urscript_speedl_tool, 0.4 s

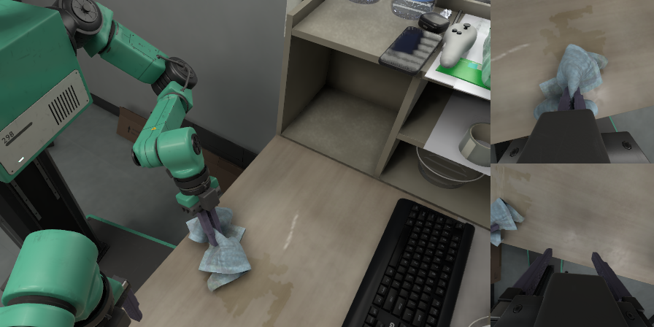R -176 556 155, 0 100 0, -37 0 -93, 80. L -60 709 414, 26 92 -30, -66 -6 -75, 6. Camera 739, 0 75 66, 100 0 0

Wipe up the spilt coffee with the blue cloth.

speedl(in_tool([0.000, -0.001, 0.000, 0.00, 0.00, 0.00]), a=5) # right
rq_move(0) # right
speedl(in_tool([0.070, -0.170, -0.122, 0.13, 0.06, -0.19]), a=5) # left
rq_move(237) # left
